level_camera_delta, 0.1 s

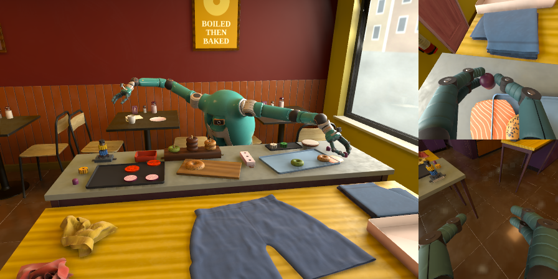R -715 435 2148, -43 56 -70, -85 0 53, 79, tips 0 -48 146, 12 47 147, -12 48 147. L 749 579 1426, 42 65 -63, -90 24 -36, 17, tips 0 18 145, 12 -13 145, -12 -19 147. Base. Camera 1514, 0 33 94, 100 0 0

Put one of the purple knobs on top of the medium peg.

R500500500500500500501t500500500i500500500m500501500 L451485509500511500485t500495499i500501500m500508498 B500500500
